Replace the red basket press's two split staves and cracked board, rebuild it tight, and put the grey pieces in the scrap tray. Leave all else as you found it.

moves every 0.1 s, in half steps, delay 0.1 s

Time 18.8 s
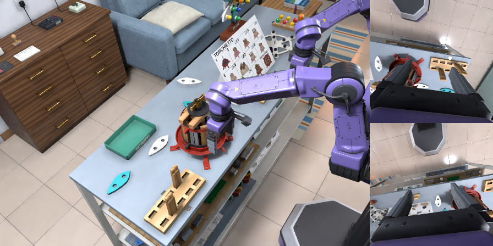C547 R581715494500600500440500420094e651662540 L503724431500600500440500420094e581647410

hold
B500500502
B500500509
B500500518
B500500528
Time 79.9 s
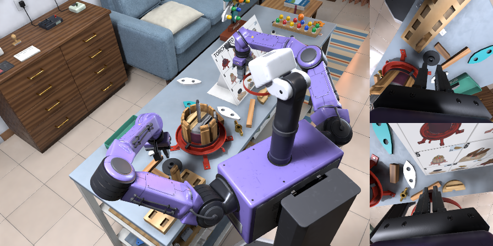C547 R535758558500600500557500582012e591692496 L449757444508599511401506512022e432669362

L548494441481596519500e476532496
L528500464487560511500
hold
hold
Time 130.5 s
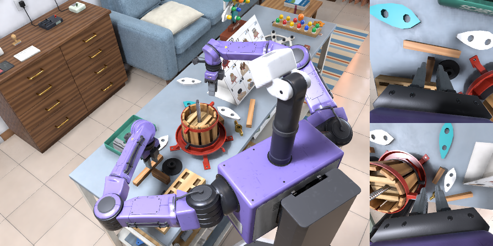C547 R500757529496600493547508588022e574690492 L432781451499600501559500580028e415726369

R501618542507578491500 L504502498
R500618526508572493500
R501608514508566495500e476544506
R500576506506546496500
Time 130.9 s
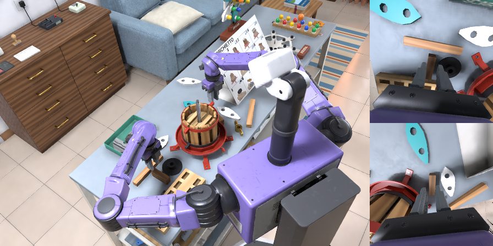C547 R500776535499600498580502560022e569699493 L433781451500600500559500580028e415726369

R500542502
hold
hold
hold
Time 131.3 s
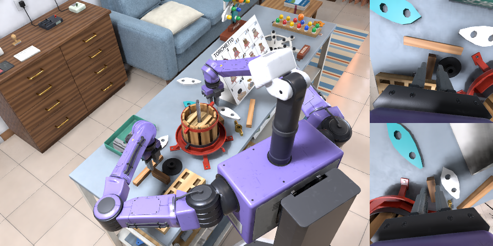C547 R500781535500600500586500551022e568701493 L433781451500600500559500580028e415726369

R500500498500500502516 L500500500500500500510
hold
hold
hold
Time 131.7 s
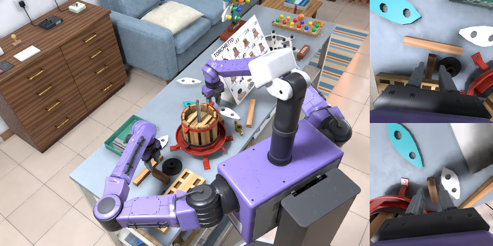C547 R500781535500600500586501551038e568701493 L432781451500600500559500580038e415726369

R500504500 L500504500
R500530502500502500500 L500530500
R498558506 L500556500
R498572506 L500572500
R498568504500502500500 L500566500
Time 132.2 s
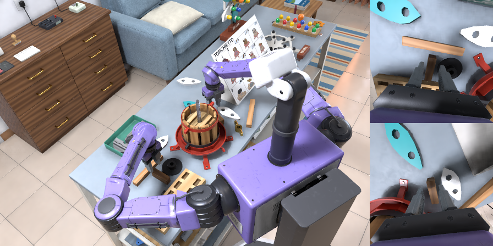C547 R500785535500600500587501550038e567703494 L432785451500600500559500580038e415727369

R500544502 L500544500
hold
L502506498
R500500500
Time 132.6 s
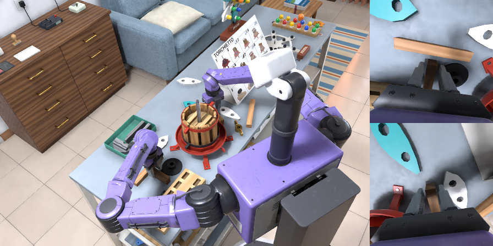C547 R500794536500600499587501549038e566709494 L432794451500600500560500580038e416730369

hold
hold
hold
hold
L500500500500500500462
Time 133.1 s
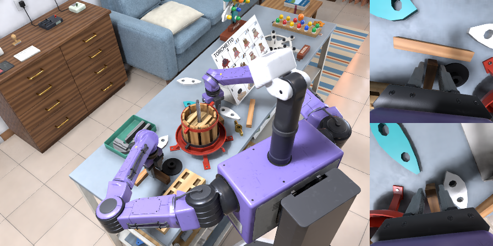C547 R500794536500600500587501549038e566709494 L433794451500600500559500580038e416730369

hold
hold
hold
L500482500
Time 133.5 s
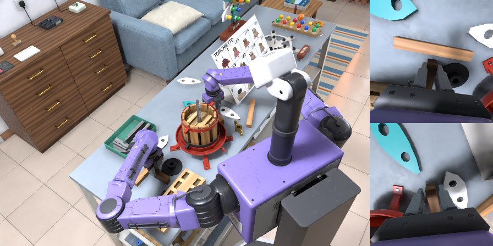C547 R500794536500600500587501549038e566709494 L433794451500600500559500580024e416730369

L502450502e498488500
L511414507e496476506
L519390517e497472522
L530378526
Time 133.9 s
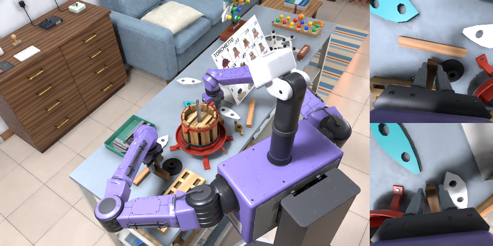C547 R500794536500600500587501549038e566709494 L434783452500600501559500580024e415727370

L540374533
L547372541
L555372547e509446574
L559374550e517440579
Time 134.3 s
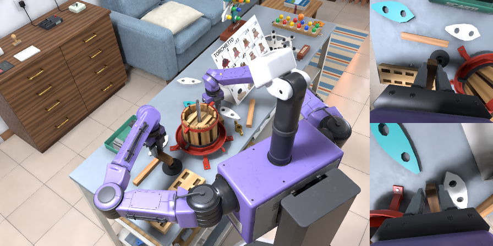C547 R500794536500600500587501549038e566709494 L441761458500600500559500580024e415719379

L564376554e523434583
L568384560e532428584
L572394565e540432586
L579418573e550440591
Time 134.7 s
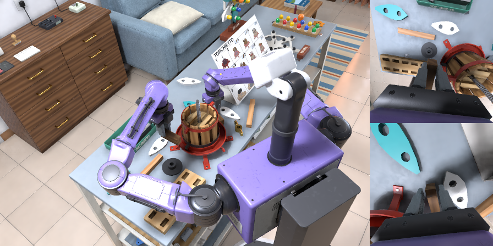C547 R500794536500600500587501549038e566709494 L450744467500600500559500580024e418710390

L581446581e558458596
L582482585e560480592
L576514585e560504586
L565542578e555520577
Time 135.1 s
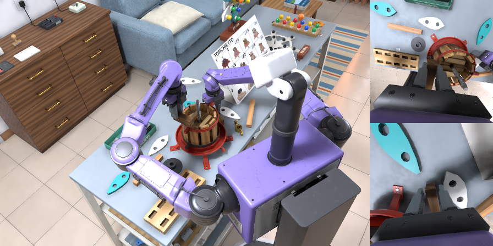C547 R500794536500600500587501549038e566709494 L466736482500600499559501580024e430702410

R500500498 L554558567e546534561
L539562550e533540544
L522556529
L507546512
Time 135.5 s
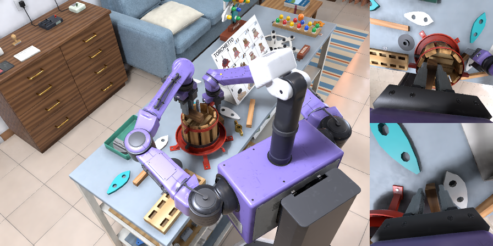C547 R500794536500600500587501549038e566709494 L473745492500600499559501580024e437707418

L500542502
L498532498
L500520498
hold
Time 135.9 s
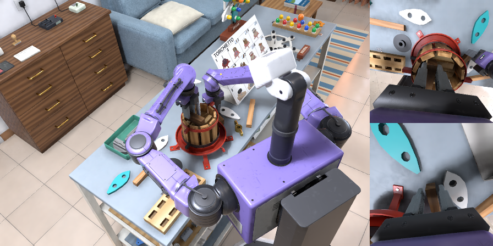C547 R500794536500600500587501549038e566709494 L473751492500600500559500580024e436711418

hold
hold
L500500500
R500500500500500500462 L500500500500500500516
hold
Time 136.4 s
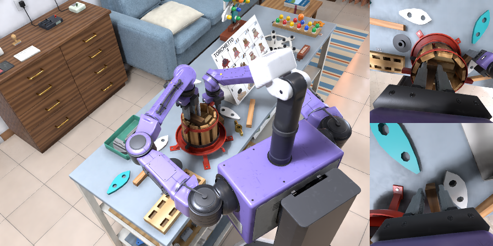C547 R500794536500600500587501549038e566709494 L473751492500600500559500580025e436711418

hold
hold
R500494500 L500496498
R500468500500498500500 L493472490500498500500
R500434500502494500500 L481446479500492500500
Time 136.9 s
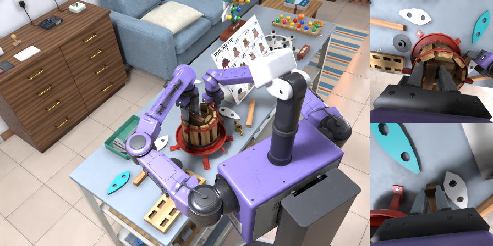C547 R500794536500600499587501549024e566708494 L473751492500600500559500580040e436710418

R500400498500490500500 L453444455500476500500e465464456
R500384496500488500500 L425462431500456500500e443472426
R498376494500486500500 L402506416500434500500e430496404
R493374490500486498500 L392544413500420498500e429514394
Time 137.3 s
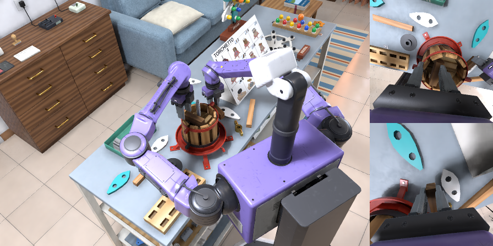C547 R500778536499600500584501554024e569698493 L465743484500600500546500589040e428705407

R491372485500486498500 L390578417498410498500e437526392
R489370479498484498500 L393596421498406498500e447536395
R484368469498484500500 L395606425498406500500e457540397
R479368457500482500500 L397610427498406500500e468538404
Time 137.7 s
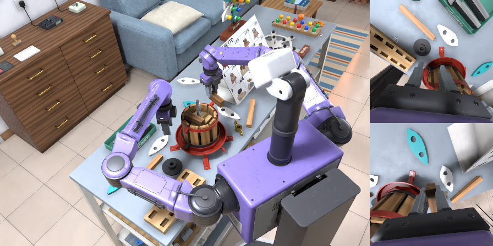C547 R498759534500600500580500560024e569690490 L449753472500600501503499600040e420709394

R468376438500482500500 L397610429498408500500e474540408
R459388423500482500500 L397610429500408500500
R448414405498480498500 L397610429500408500500
R443448397498480498500 L403606430500412500500
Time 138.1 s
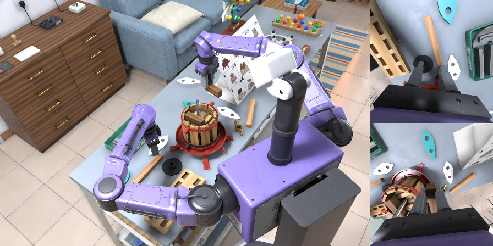C547 R493736523499600500572500569024e567678483 L429774459501600500444500583040e415717374

R443498401500478500500 L431574450500438500500
R450540415500480500500 L464538474500466502500
R462572436500482500500 L489510493
R471582456498486500500
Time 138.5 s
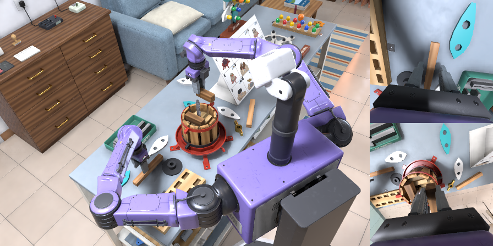C547 R483735507500600500563500578024e562678480 L418786451501600501419500559040e414719367

R482572475
R491556487
R498542494
R500536498
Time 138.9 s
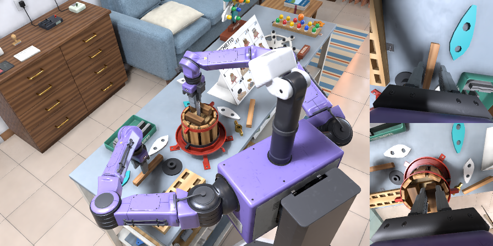C547 R480746503500600500559500580024e561681482 L418786451500600500419500559040e414719367

R502526500
hold
hold
L500500500
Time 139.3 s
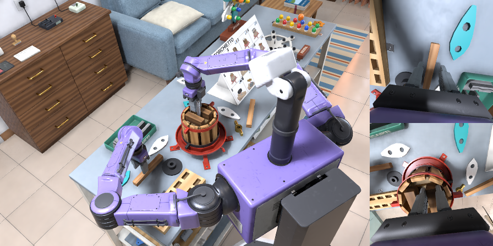C547 R480751502500600499559500581024e561683483 L418786451500600500419500559040e414719367

hold
hold
R500500500500500500516
hold
hold
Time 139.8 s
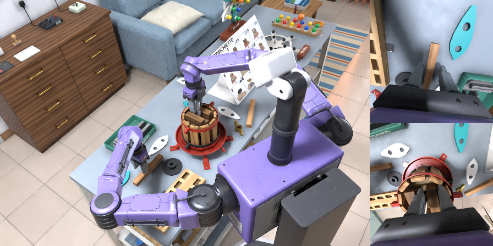C547 R480751502500600499559500581040e561683483 L418786451500600500419500559040e414719367

hold
R504484504500502500500 L500516500
R511458511500508500500 L500544502
R534440526500522500500 L500568502498502500500e501524514
R567442544500542500500e558462502 L500572502e503528512
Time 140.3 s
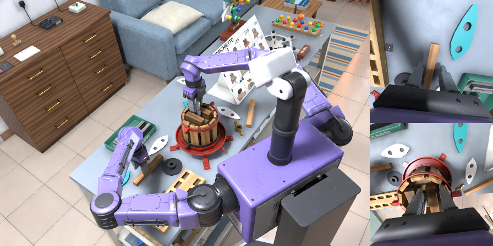C547 R481747503500600500561500579040e563681482 L418790451500600500419500559040e414720369

R600468556500556500500 L500556500
R622502558500562500500 L502530500
R634536553500562500500 L502512500502500500500
R637560547500560500500
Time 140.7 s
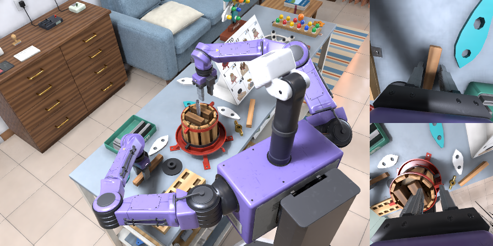C547 R494742511500600500580500560040e574676484 L418799451500600499420501560040e415723370

R633576541500556500500
R629584538500554498500
R622588534500552498500
R616592532498552498500
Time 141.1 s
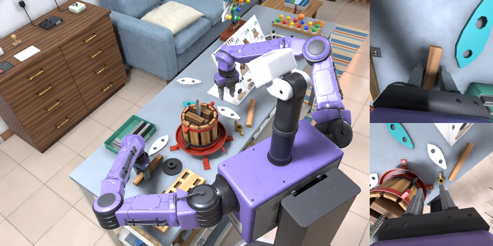C547 R520755520499600500597501526040e597679490 L418799451500600500420500559040e415723369

R606596529500550500500
R596602526500548500500
R578606521500548500500e539538511
R559610516500546498500
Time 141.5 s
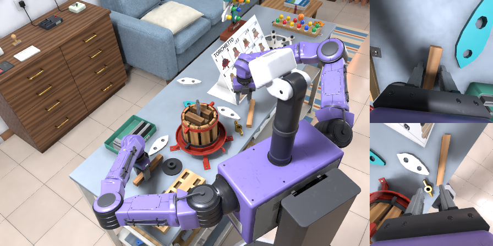C547 R537772525499600500600501497040e609686491 L418799451500600500420500559040e415723369

R537592510500536498500 L500500500
R518556505500522500500
R506522504
hold
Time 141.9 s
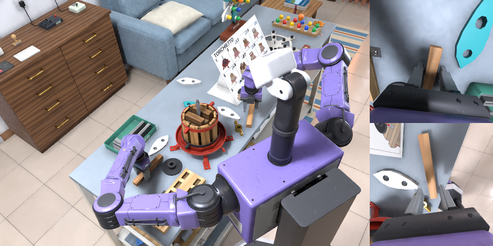C547 R543786527500600500597500477040e609690493 L418799451500600500420500559040e415723369

hold
hold
hold
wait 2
R500500498
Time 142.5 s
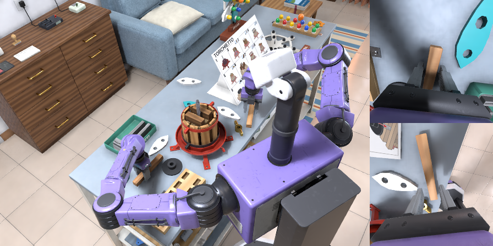C547 R544786527499600500597501477040e609690493 L418799451500600500420500559040e415723370

R498500498
hold
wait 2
L500500500500500500460
hold
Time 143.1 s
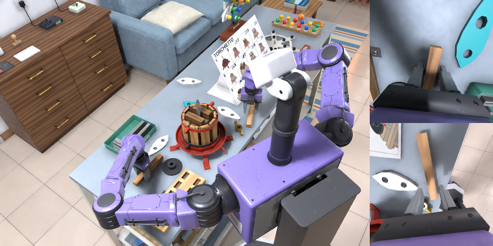C547 R543786526499600500597501477040e609690493 L418799451500600500420500559040e415723370

hold
hold
R500504500 L502494498
R500530500 L509470487
R500558502500502498500 L521440477
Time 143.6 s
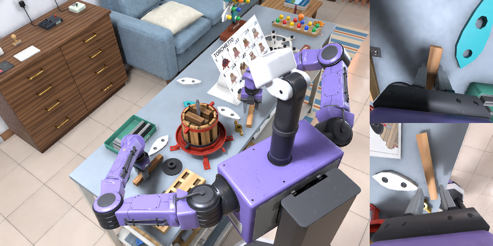C547 R543787526499600500597501477040e609691494 L418799451500600500420500559024e415723369

R500572500 L531416460
R500566500 L543406449
R500542500 L548402443
R500520500 L552400442
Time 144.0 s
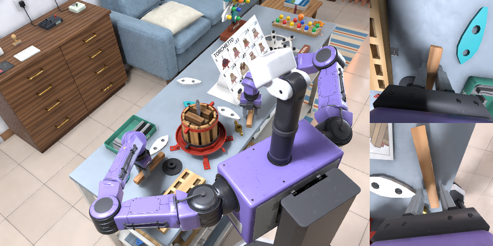C547 R543798527501600499597499476040e605696496 L424785444500600501420499559024e414718360

L557396446
L563394454
L572392467e503478492
L583392485e499476516
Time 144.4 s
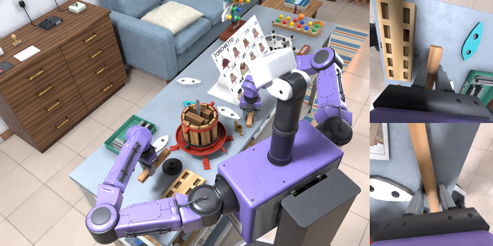C547 R543799527500600500597500476040e605696496 L433768436500600501420499559024e415713353

L593396506
L600404528
L606414553
L609424573e510442628
